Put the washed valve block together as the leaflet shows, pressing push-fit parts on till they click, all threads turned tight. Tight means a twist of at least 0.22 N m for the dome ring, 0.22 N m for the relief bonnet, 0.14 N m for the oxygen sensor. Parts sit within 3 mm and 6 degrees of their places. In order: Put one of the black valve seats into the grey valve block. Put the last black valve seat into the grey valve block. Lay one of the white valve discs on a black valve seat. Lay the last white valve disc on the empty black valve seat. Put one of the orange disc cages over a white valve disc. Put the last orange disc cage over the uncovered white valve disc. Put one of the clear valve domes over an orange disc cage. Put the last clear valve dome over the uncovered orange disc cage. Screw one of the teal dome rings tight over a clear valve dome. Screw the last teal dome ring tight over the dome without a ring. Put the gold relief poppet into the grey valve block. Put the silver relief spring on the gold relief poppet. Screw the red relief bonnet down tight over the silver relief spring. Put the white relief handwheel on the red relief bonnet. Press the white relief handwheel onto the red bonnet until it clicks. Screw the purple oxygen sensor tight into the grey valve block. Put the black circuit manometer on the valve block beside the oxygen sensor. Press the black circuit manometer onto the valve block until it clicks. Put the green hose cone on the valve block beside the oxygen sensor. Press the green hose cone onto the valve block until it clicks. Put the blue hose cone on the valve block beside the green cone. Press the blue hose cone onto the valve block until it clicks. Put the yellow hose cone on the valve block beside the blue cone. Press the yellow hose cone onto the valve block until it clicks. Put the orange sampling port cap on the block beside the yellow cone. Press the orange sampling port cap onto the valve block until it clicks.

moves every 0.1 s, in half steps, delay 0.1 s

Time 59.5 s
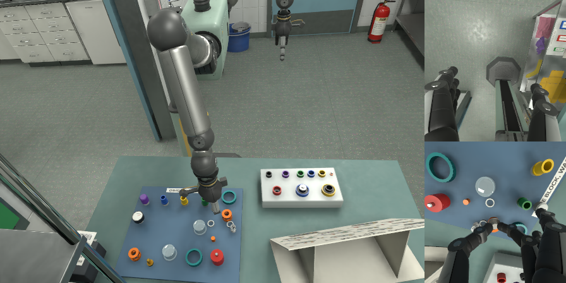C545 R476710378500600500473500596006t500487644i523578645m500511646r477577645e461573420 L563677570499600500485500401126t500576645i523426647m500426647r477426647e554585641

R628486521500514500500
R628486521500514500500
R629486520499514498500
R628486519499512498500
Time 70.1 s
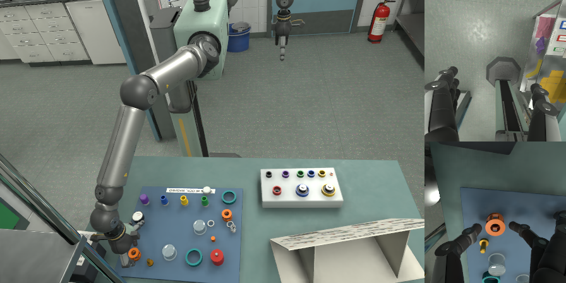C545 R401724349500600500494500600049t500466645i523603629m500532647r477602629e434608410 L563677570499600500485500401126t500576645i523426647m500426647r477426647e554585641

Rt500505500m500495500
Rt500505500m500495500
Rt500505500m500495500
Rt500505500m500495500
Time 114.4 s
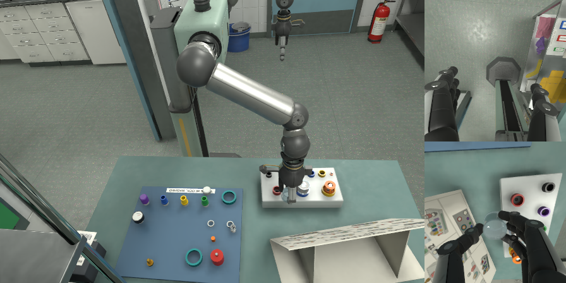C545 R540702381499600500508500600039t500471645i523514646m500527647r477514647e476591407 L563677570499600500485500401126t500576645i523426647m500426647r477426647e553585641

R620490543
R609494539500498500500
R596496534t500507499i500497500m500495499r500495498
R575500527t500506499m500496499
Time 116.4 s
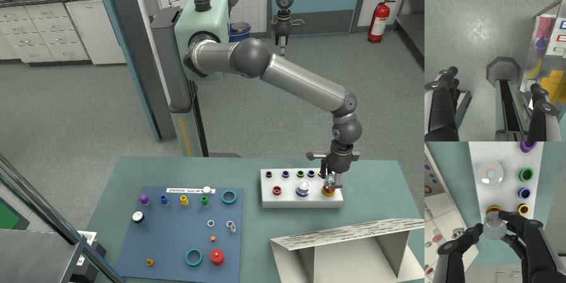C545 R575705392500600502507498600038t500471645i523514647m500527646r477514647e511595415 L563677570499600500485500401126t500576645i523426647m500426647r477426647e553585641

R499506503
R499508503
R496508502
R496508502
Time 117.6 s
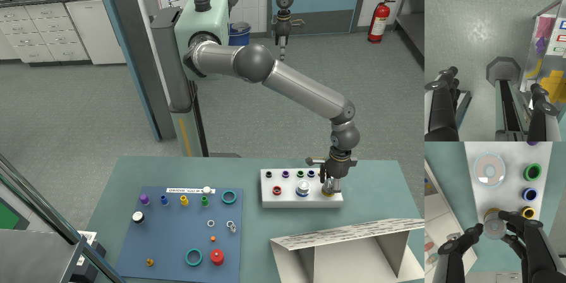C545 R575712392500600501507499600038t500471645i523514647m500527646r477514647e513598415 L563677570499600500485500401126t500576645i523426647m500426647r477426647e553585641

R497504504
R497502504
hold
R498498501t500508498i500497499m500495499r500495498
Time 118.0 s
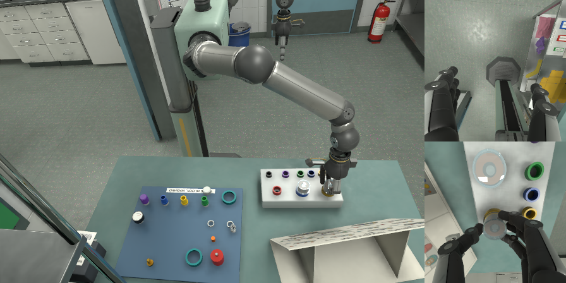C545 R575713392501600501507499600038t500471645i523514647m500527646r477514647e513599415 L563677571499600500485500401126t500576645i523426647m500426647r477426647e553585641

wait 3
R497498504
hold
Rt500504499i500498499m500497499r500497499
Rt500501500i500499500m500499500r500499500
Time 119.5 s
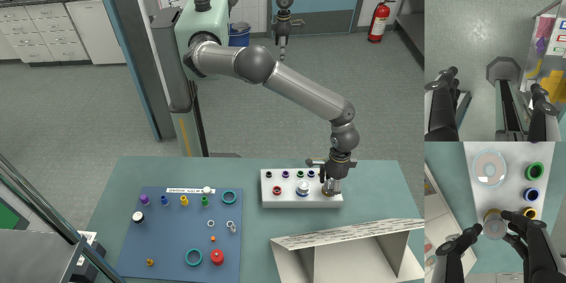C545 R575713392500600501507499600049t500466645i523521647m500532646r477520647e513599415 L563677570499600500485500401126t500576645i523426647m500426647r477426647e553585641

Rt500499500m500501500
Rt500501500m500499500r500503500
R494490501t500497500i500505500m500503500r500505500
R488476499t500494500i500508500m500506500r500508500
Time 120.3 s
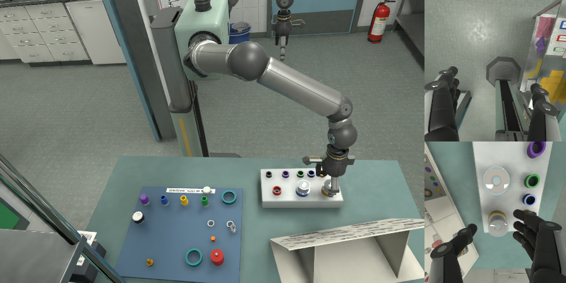C545 R571707390500600502502498600067t500457645i523541647m500542646r477541647e507594414 L563677570499600500485500401126t500576645i523426647m500426647r477426647e553585641

R389492458500446500500
R381498455498440501500
R382500456498440501500
R379504456498438501500e434478500
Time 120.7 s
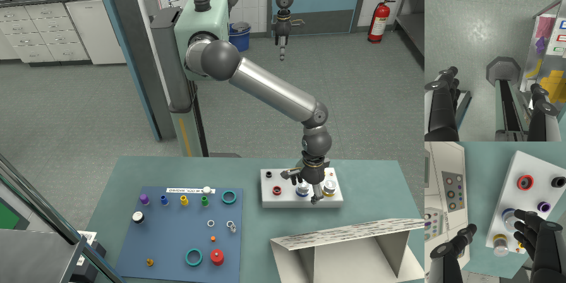C545 R549704382501600501466499594068t500456645i523542647m500542646r477542647e489590409 L563677570499600500485500401126t500576645i523426647m500426647r477426647e553585641

R380506457500440500500e444474507
R377506456498440501500
R377508456498438501500
R378508454500438500500
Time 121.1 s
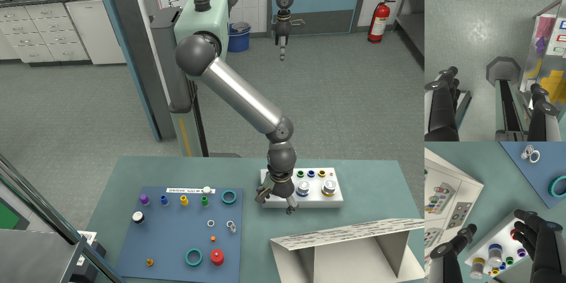C545 R526705373500600501432499573068t500456645i523542647m500542646r477542647e475585410 L563677570499600500485500401126t500576645i523426647m500426647r477426647e553585641

R378510454499440498500
R381514455497440499500
R379516456497440499500
R380516457499440498500
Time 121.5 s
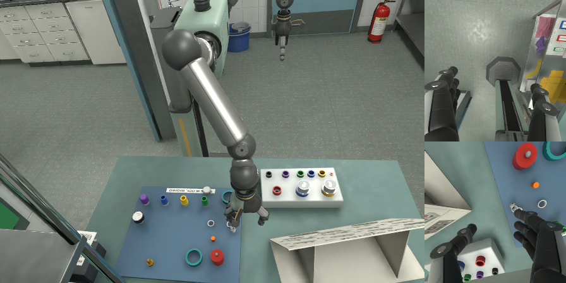C545 R497708361500600500404500530068t500456645i523542647m500542646r477542647e468582412 L563677570499600500485500401126t500576645i523426647m500426647r477426647e554585641

R380516457500440500500
R382518456497440499500
R387520458497444499500
R403524464499452498500
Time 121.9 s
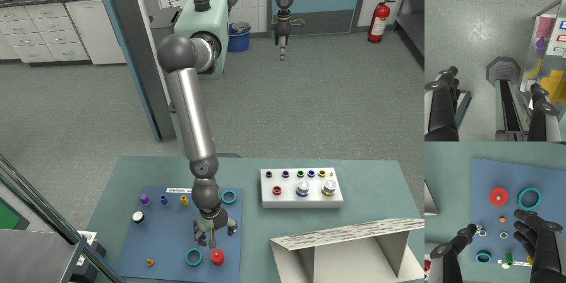C545 R471712351500600500401500484068t500456645i523542647m500542646r477542647e465585411 L563677570499600500485500401126t500576645i523426647m500426647r477426647e554585641

R422530471500466500500
R449536482500484500500
R472536491
R486528498
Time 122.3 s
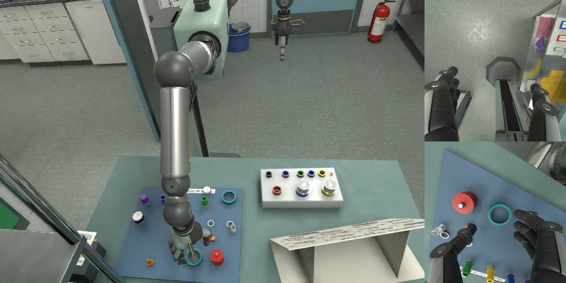C545 R454718345500600501409501459068t500456645i523542647m500542646r477542647e462594406 L563677570499600500485500401126t500576645i523426647m500426647r477426647e554585641

R496518500
hold
R499500503
hold
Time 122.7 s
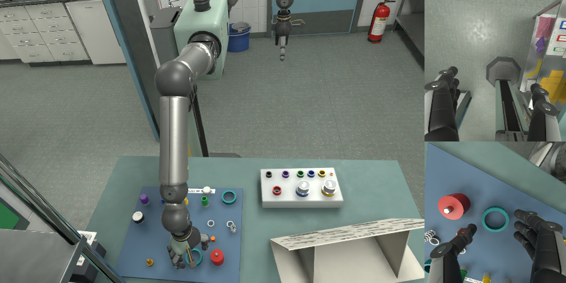C545 R452723344500600501409500459068t500456645i523542647m500542646r477542647e461598405 L563677570499600500485500401126t500576645i523426647m500426647r477426647e554585641

hold
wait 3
R500510500497500499500
R499522498
R500526500
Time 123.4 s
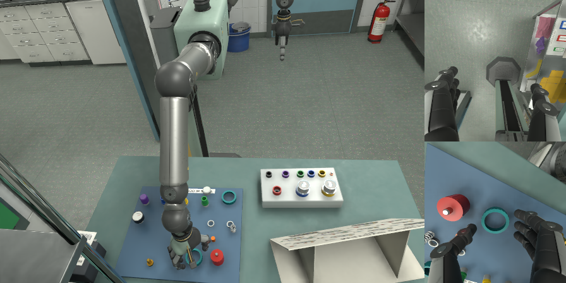C545 R452725344500600500409500460068t500456645i523542647m500542646r477542647e461598404 L563677570499600500485500401126t500576645i523426647m500426647r477426647e554585641

R498520501
R498510501
hold
hold
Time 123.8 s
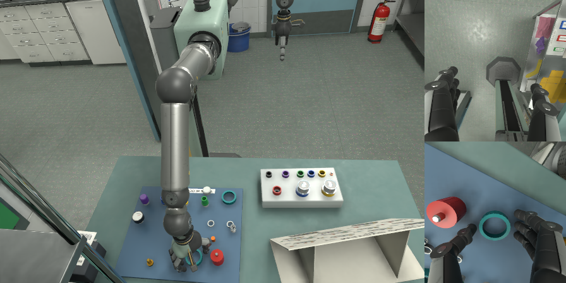C545 R452728344500600499409500460068t500456645i523542647m500542646r477542647e461602403 L563677570499600500485500401126t500576645i523426647m500426647r477426647e554585641

Rt500502500i500498500m500498500r500498500
Rt500505500i500495500m500495500r500495500
hold
Rt500505500i500495500m500495500r500495500
Rt500505500i500495500m500495500r500495500
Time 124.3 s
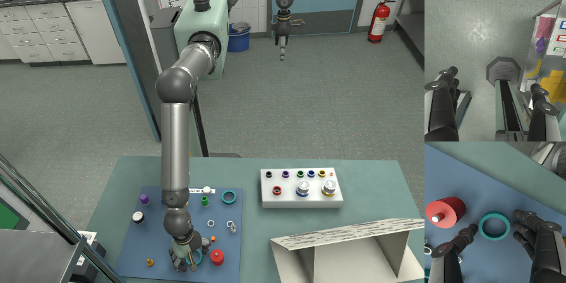C545 R452728343500600499409500460062t500459645i523540647m500539646r477540647e461602403 L563677570499600500485500401126t500576645i523426647m500426647r477426647e554585641

Rt500505500i500495500m500495500r500495500
Rt500505500i500495500m500495500r500495500
Rt500505500i500495500m500495500r500495500
Rt500500499i500495500m500501500r500495500
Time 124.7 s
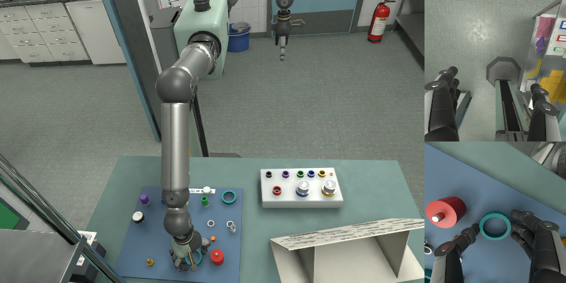C545 R452728344500600499409500460053t500464645i523536647m500534647r477537647e461602403 L563677570499600500485500401126t500576645i523426647m500426647r477426647e554585641

Rt500499500i500495500r500495500
Ri500495500r500495500
Ri500494500r500495500
Rr500494500
Ri500494500r500494500
Ri500494500r500494500
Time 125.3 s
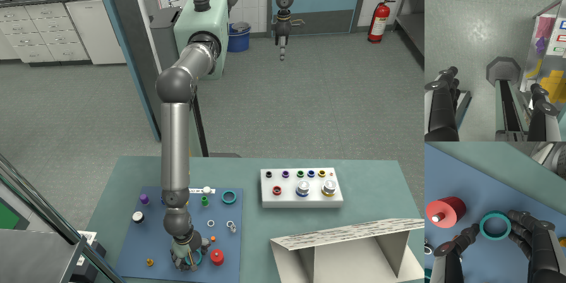C545 R452728344500600499409500460054t500463645i523530647m500536647r477531647e461602403 L563677570499600500485500401126t500576645i523426647m500426647r477426647e554585641

Ri500494500r500494500
Ri500494500r500494500
Ri500493500r500494500
Ri500493499r500499499
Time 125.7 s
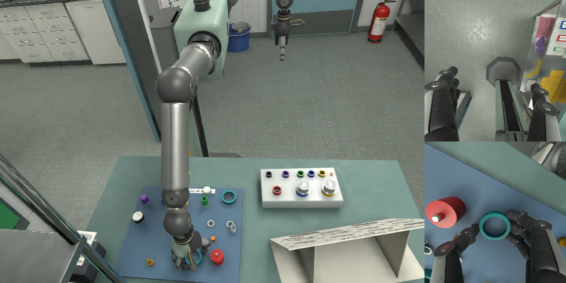C545 R452728344500600499409500460055t500463645i523527647m500535647r477525647e461602403 L563677570499600500485500401126t500576645i523426647m500426647r477426647e554585641

Ri500492499
Rt500502499i500497499r500498499
Rt500510498i500494498m500495499r500493498
Rt500519496i500491497m500491499r500489498
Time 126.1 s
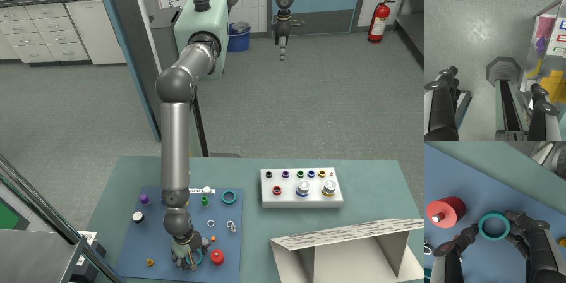C545 R452728344500600499409500460055t500462645i523524647m500535647r477524647e461602403 L563677570499600500485500401126t500576645i523426647m500426647r477426647e554585641

Rt500523494i500487496m500489498r500487497
hold
Rt500522494i500486496m500490498r500486496
hold
hold
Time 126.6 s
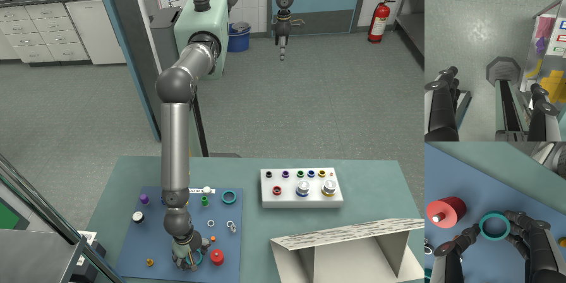C545 R452728344500600499409500460049t500465645i523524647m500532646r477522647e461602403 L563677570499600500485500401126t500576645i523426647m500426647r477426647e554585641

R502482504
R505462506
R515440508500498500500
R529428515500492500500
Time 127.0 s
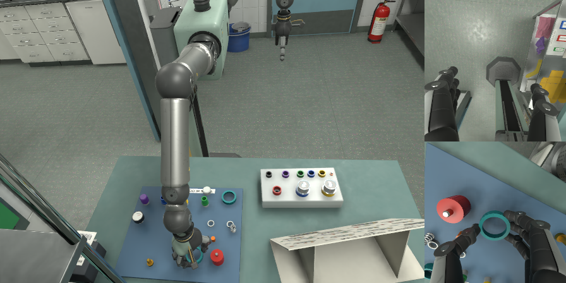C545 R453724344500600500409500459049t500465645i523524647m500532646r477522647e461599404 L563677570499600500485500401126t500576645i523426647m500426647r477426647e554585641

R559436527500480500500
R588452540500466500500
R606464545500458500500
R614470548500456500500
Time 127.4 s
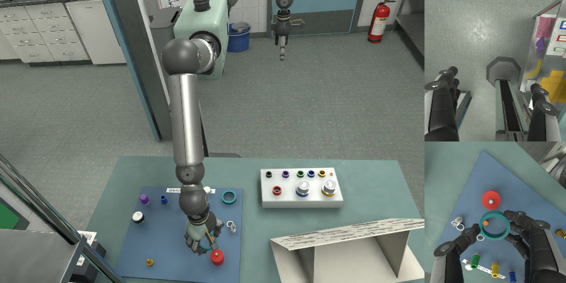C545 R466712349500600499415500447049t500465645i523524647m500532646r477522647e468586410 L563677571499600500485500401126t500576645i523426647m500426647r477426647e554585641

R614474550500456500500
R614472550500456500500
R612472549500456500500
R616474549500454500500
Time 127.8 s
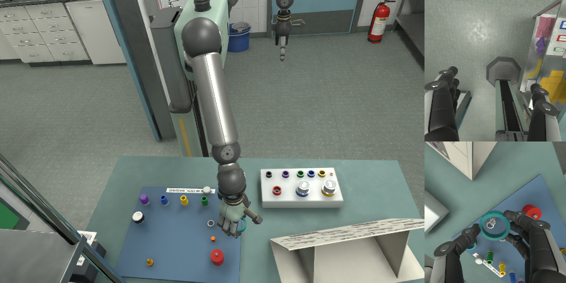C545 R495706360500600499441499420049t500465645i523524647m500532646r477522647e481578416 L563677570499600500485500401126t500576645i523426647m500426647r477426647e554585641

R617480551502454499500
R617484551501456497500e536494516
R614490550499456498500e520502506
R616490549499454498500e524510500
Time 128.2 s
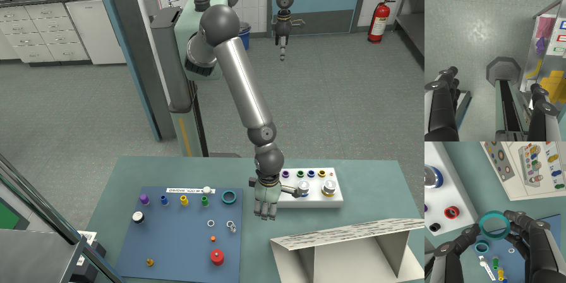C545 R517703369500600500467500406049t500465645i523524647m500532646r477522647e493574421 L563677571499600500485500401126t500576645i523426647m500426647r477426647e554585641

R616492549500454500500e541516503
R617494551500456500500e552520506
R619494550500454500500e565520516
R616494549499456498500e567522515
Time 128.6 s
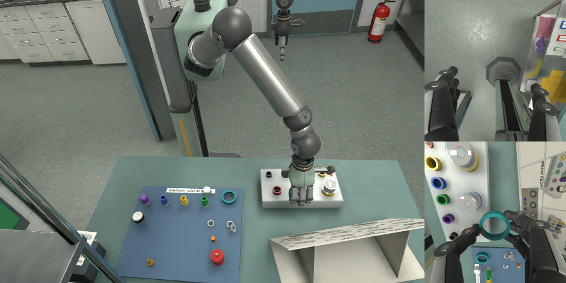C545 R544702380500600500501500400049t500465645i523524647m500532646r477522647e500576422 L563677570499600500485500401126t500576645i523426647m500426647r477426647e553585641

R606494545501460497500e564522518
R590496539501466497500e562522524
R570500531500476500500e552522522
R551504524500488500500e541522512
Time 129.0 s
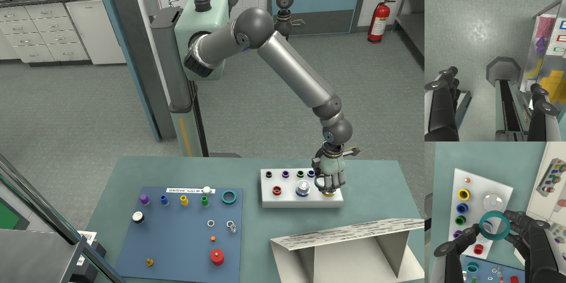C545 R569702390500600500533500406049t500465645i523524647m500532646r477522647e514580427 L563677570499600500485500401126t500576645i523426647m500426647r477426647e553585641

R529512515
R510516506
R501510502499500498500
hold
